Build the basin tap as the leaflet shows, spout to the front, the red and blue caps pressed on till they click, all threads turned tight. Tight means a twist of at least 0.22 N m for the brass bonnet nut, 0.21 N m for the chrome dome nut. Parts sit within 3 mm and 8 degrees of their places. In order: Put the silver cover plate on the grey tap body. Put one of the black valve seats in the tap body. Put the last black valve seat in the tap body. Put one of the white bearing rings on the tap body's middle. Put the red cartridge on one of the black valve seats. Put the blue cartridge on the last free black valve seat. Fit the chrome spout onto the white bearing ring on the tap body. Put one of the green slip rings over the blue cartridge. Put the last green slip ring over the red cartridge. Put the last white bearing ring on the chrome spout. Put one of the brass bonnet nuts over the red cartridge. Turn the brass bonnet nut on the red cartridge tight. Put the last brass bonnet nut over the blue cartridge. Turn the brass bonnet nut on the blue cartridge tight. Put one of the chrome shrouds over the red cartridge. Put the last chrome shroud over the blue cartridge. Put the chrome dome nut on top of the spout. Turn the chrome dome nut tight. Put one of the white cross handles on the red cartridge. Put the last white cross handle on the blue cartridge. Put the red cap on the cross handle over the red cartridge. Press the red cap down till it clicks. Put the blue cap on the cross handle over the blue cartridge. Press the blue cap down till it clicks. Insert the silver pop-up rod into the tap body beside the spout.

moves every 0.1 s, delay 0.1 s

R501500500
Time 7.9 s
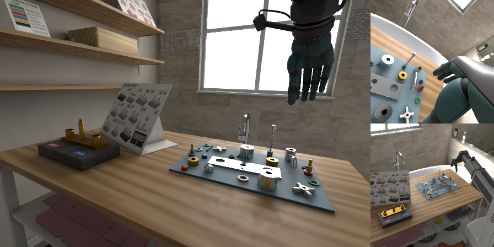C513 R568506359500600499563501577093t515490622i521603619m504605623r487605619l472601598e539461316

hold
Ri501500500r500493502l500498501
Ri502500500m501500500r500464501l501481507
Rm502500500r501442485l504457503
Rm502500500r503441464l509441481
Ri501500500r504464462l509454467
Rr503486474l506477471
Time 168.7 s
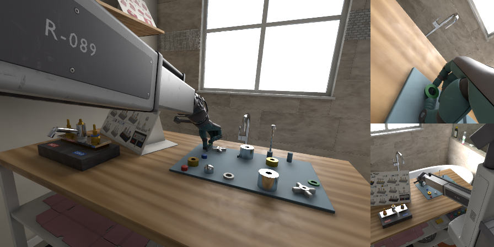C513 R531567434522597493553494585009t517528604i518566606m506536587r491531578l481532570e501513389

Rt500501499i500498499m500499499r500500498l501500499
R501499500t500503498i500497498m500498496r500499496l502499496
R501498500m500498496
R501496500t501504499i501495498m500498496r500499496l502499496
R501493500m500498496r500499496l501499496
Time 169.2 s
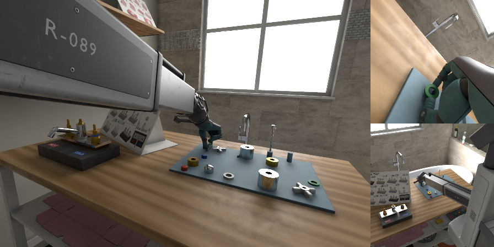C513 R531566434522597493553494585006t518529603i518565605m506534582r491530575l483531566e501512389

R501492500m500499496r500499496l501499496
R501494500t500503499m500499496r500499496l501500497
Rt499501499i500497499m500499496r500499496
Rm500500497l500501500
Rm500501499r500500498l500501501
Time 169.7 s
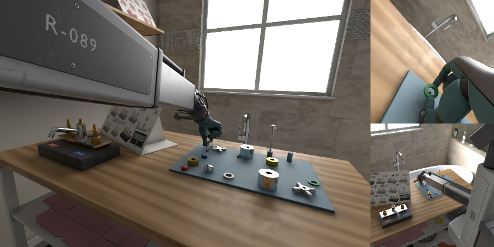C513 R531563434522597493553494585005t518529604i518565605m506533576r492529570l483531561e501510389

Rm500501501r500501499l500501502
hold
hold
R501501499
hold
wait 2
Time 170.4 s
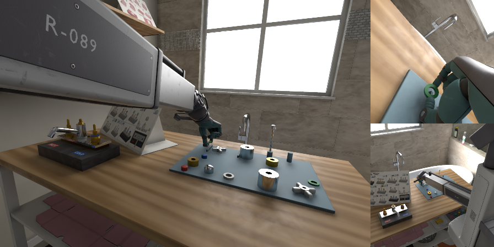C513 R531564434522597493553494585005t518529604i518565605m507533577r492530570l483531562e501510389

R501490500
R500481498
R492479491500499501500
R484480482500498502500
R475484473500498502500
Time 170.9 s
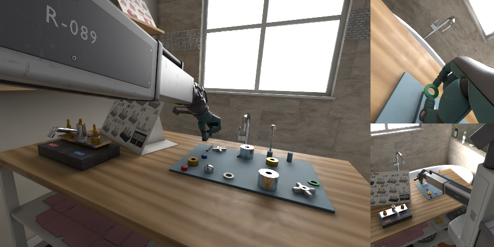C513 R527555430521597493552495586005t518529604i518565605m507533577r492530570l483531562e498503384

R469487467500497503500
R466487464500497503500
R465487465500497503500m500500501l500500502
R462488469500496504500i501496498m501500500r500500498l501500501
R460487473500496504500t500502499i501495498m500500499r500500497l501500500
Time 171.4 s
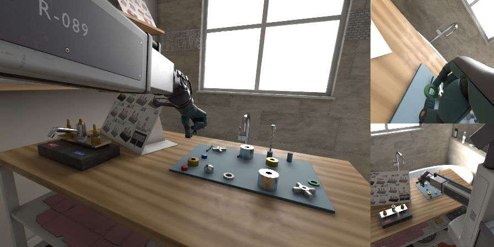C513 R508548413517598495547496588005t518529604i518565605m507533577r492530570l483531562e483496364

R457486478500495505500m500500497r500500496l501500499
R455486483499494506500l501500498
R454485490500494506500m500499497r500500496
R453485495500494505500r500500496
R452485498500494505500t500503499i501494498
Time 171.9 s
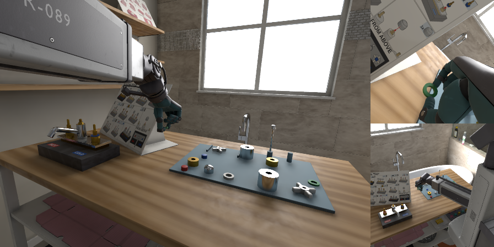C513 R485541405510599497538499592003t518530603i518563604m507533574r492530567l483531559e471490355

R451485499500494506500t500503500i500496499
R451486500500494506500t500500501i500500501m499504514r499502511l499501512
R452487502500494506500t500503501i500498500
R465491503500496505500t500504501i501496500
R486496502
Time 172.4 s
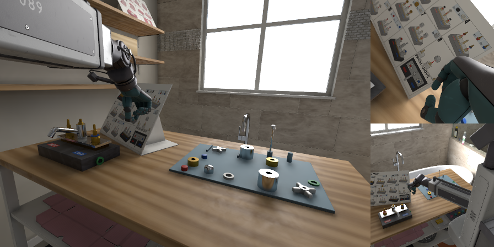C513 R458533405501600498528502596000t518534604i519558603m506536585r491531577l482532569e455483353

Rt500504500i501496499
Rt500504500i500497499
R501500500500500500500
Rt500503500
Rt500503500
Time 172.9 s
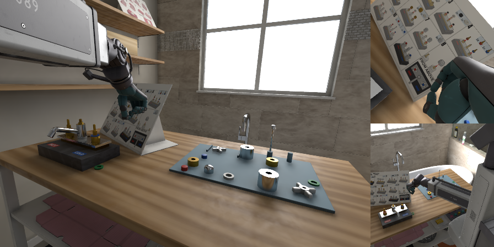C513 R456533406500600498528502596000t518539604i520553602m506536587r491532578l482532570e452482353

Rt500503500 B498499500
Rt500503500 B490496500
Rt500503499 B481492499
Rt500500498i500498499m500500499r500499499l500501500 B480491499
R501498498m500499496r500499496l501500498 B488495500
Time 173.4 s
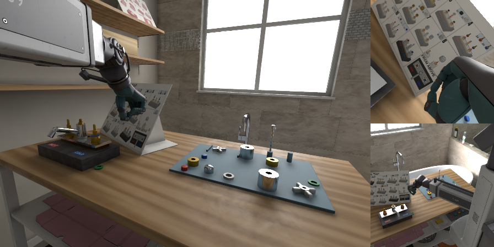C513 R455533400500600498528502596000t517542605i520554603m506536587r491532578l482532570e452482349

Ri501497498m500498496l501499497
Rm500498496r500499496l501499496
Rt500502499m501499496r500499496
Rm501499496r500499496l501500498
Rr500499496
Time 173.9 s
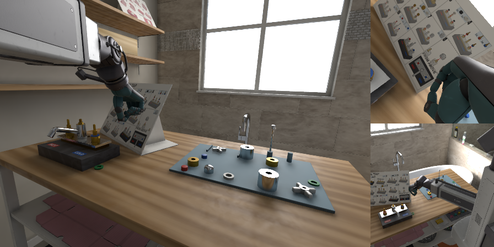C513 R455533398500600498528502596000t517540604i520552602m507534580r491530573l482531565e451482346

Rl501500499
hold
Rr500500498
hold
R500501499
R487507491500503500500t500498501i499503501m500500501r500501500l501501502
R472514483501507501500t500490501i498512503m499502505r500501503l500501504
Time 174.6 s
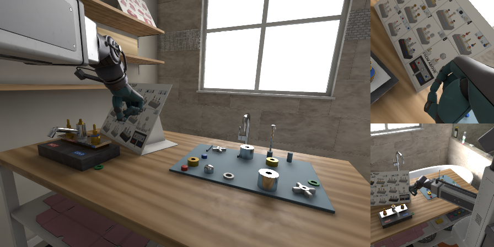C513 R452534396500600498530502596000t517540604i520553602m507534579r492530571l483531563e449483344

R468526484501508501500t498485501i497519503m499503507r500501506l499501505
R472537488500508501500t499486500i498516502m499502506l499501504
R478540485500508501500t500491500m500501503
R482540479500508501500i499503500l500501503
R487537481500506501500
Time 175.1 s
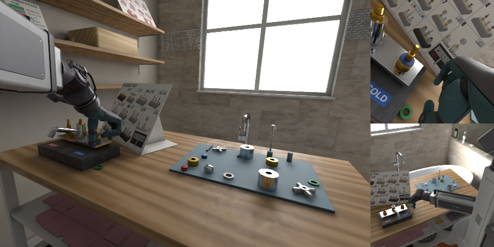C513 R437553387499600500544501590016t517523605i517572605m506536586r492531577l482532569e434498336

R493534488500504501500
R498521494500502500500
R500507498
hold
hold
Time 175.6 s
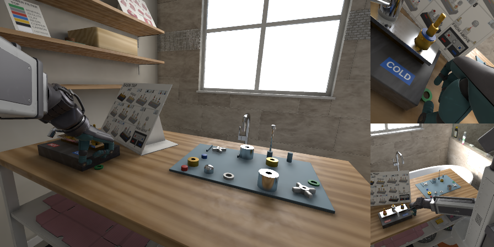C513 R435563384499600500548501588017t517523605i517573605m506536586r492531578l481533570e431506333

hold
hold
R501499501
hold
R501500501
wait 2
R503507501
R504514501
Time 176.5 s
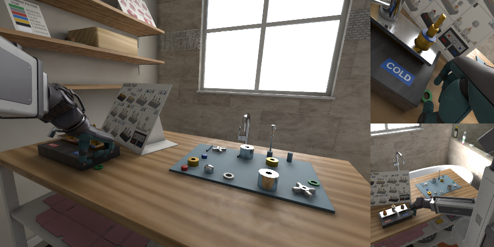C513 R435564384499600500548501588017t517523605i517573605m506536586r492531578l481533570e431507334

R503514501
R502510501
R502508501
R501505501
R501503500
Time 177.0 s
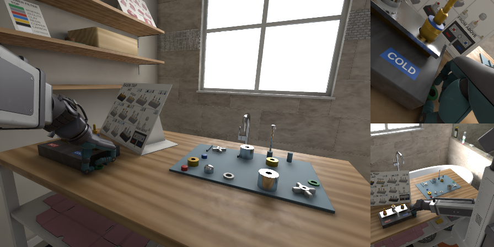C513 R436569384499600500548500588017t517523605i517572605m506536586r492531578l481533570e432511335

hold
Ri500501501
hold
hold
R501502500i500501502
R501501500t500502499i500500501
Rt500505500i500496501
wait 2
Rt501502499i501496500
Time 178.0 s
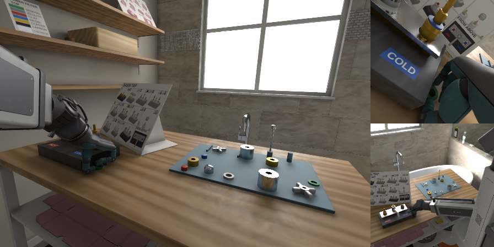C513 R436569384499600500548500588012t517527604i517570605m506536586r492531578l481533570e432511334

Ri501496500
Rt500502500i500496500
Rt500502500i500496500
Rt500503500i500496500
Rt500499499i500499500l501500500
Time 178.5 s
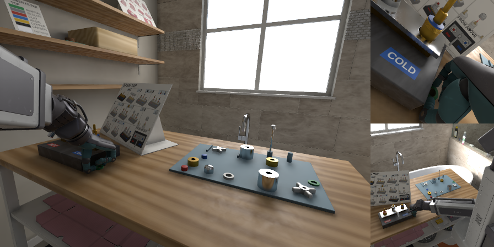C513 R436569384499600500548500588007t518529604i518566604m506536586r492531578l481533570e432511334

Rt500502498i500497499m500499497r500499497l501499497
Rm500498496r500499496
Rt500504499i500497499m500498496r500499496l502499496
R501499500i500496499m500498496r500499496l502500496
R501497500m500498496r500499496l501500496
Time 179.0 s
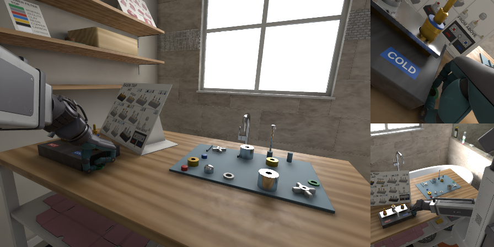C513 R436569384499600500548500588005t517530603i518565604m506535583r492530575l482532567e432511334

R501496501t501504499m500499496r500499496l501499496
R501495501t501504499m500499496r500499496l501499496
Ri501497499m500499496r500499496
hold
Ri501496499m500500497r500500497
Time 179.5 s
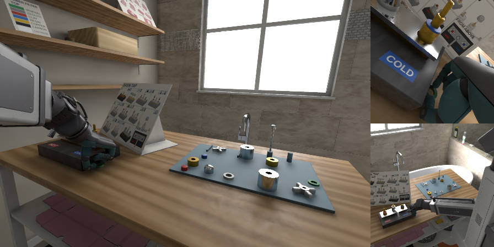C513 R436567384499600500548501588002t518531604i518564604m507532576r492528569l484530560e432509334

hold
hold
R502498500
R502496500t500505498i500495498m500500499r499501498
R502495499
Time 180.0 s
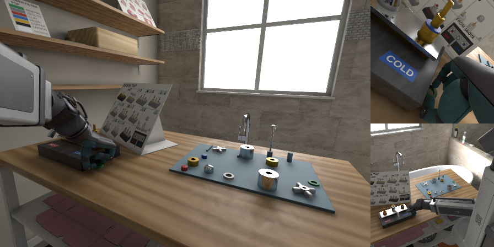C513 R436567384499600500548501588002t518531604i519564605m507532574r492528567l484530559e432509334

R502495499
R502495500
R502496500
hold
R502499501
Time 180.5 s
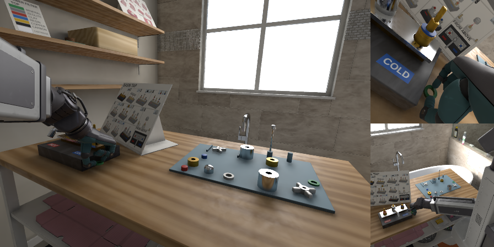C513 R436564384499600500548501588002t518531604i518564605m507532573r492529567l483530559e432507334

hold
hold
R500483502
R499465505501500501500
R495458514502500502500
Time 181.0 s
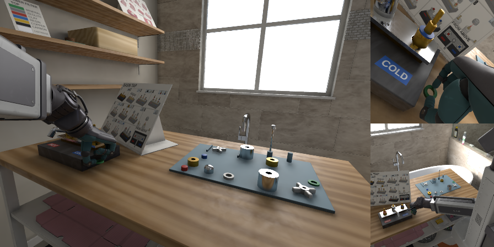C513 R436559385499600500548500588002t518531604i518564605m507532573r492529567l483530559e432501334

R491457523502500502500
R488456526503500502500
R486459525503500503500
R485474526503500503500
R485491527
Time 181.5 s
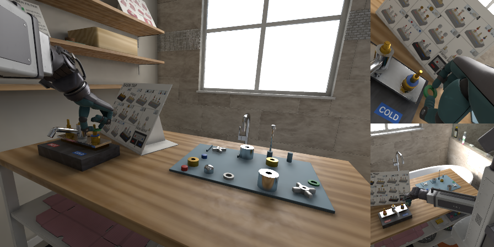C513 R430536397495600505548498588002t518531604i518564605m507532573r492529567l483530559e428485345

R491502518501500501500
R498507506501500501500
R501509500
R502508500
R501505500
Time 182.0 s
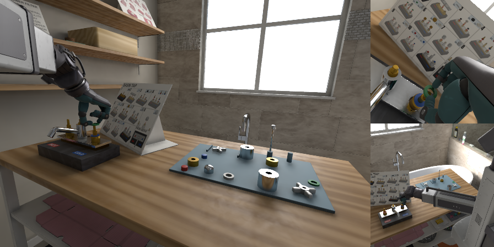C513 R426538403493600506548498588002t518531604i518564605m507532573r492529567l483530559e426487349

hold
hold
hold
R501503500503500501500
R501507499505500502500
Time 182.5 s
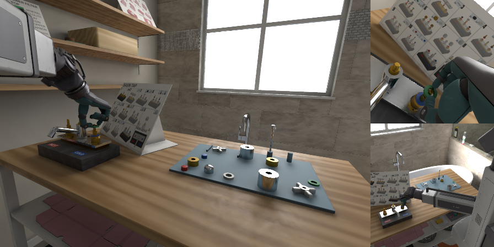C513 R426540403493599508548496588002t518531604i518564605m507532573r492529567l483530559e426489348

R501509499504500502500
R501510500
R501511500
R501510500
R501506500
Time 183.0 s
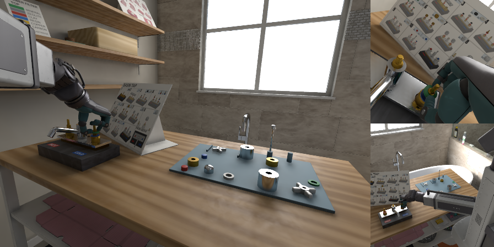C513 R426545403491599512548494588002t518531604i518564605m507532573r492529567l483530559e426494346

hold
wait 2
Rt500502499i501497499
R501499501t501500500i500501500r500500501l501500500
Rt500499500r500500501l501500500
Rr500500499l499500500
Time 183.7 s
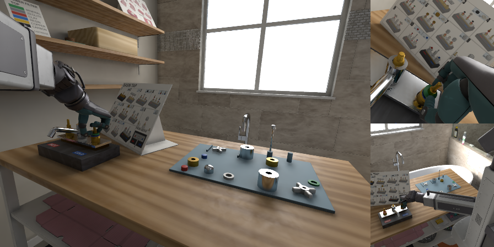C513 R426546403492599512548494588003t518531604i518564605m507532573r492529568l483530559e426495346

Rt500498500i500501500r500500499l499500500
Rt499495500i499504500m500501506r500500503l499501504
Rt499493501i499508500m500502509r499502505l500501505
Rm500503510r499502506l501500506
Rt499497500m500502507r499502505l500500506
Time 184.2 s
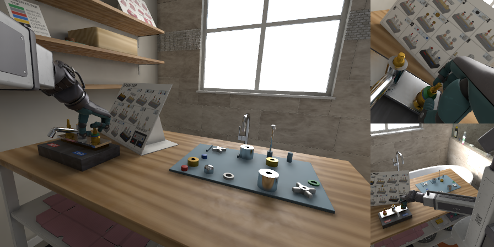C513 R426546403492599512548494588011t517526604i517569605m507533578r492529571l482531562e426495346

Ri500501500m500502505r500501503
R502499500r500501503l500501503
Rr500500502l500501502
R501499500l500501502
R501498500l500501502
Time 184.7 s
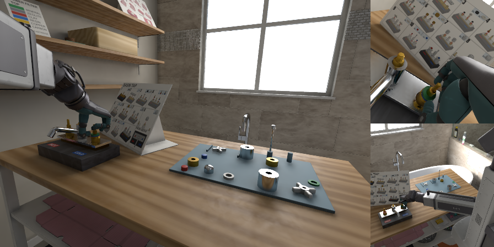C513 R426546403492599512548494588017t517523604i517573605m507536586r491531577l482532568e426495346

R502490501l500501502
R502478501
R511475498
R528483495499499500500
R542491493499498499500
